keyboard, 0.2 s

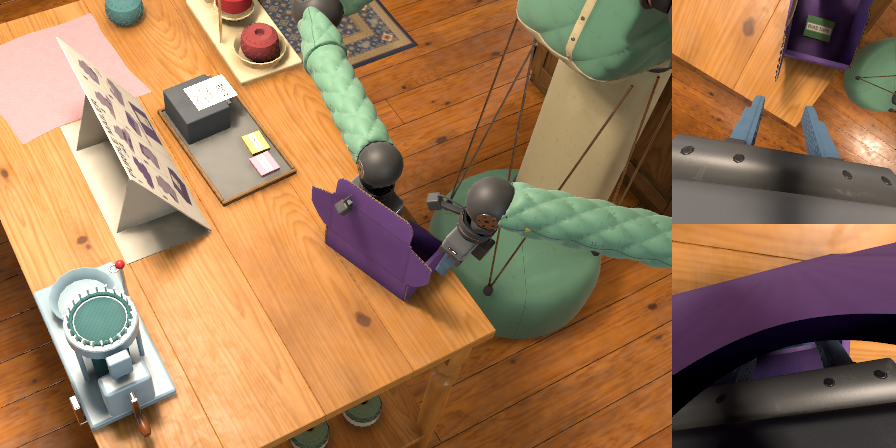R 174 1575 1129, 0 100 1, -76 0 65, 61. L 308 1427 953, -16 98 9, 64 4 76, 45. Base. Camera 1641, 5 81 58, 100 -6 0

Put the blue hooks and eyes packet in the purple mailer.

R> f29 w1 x13
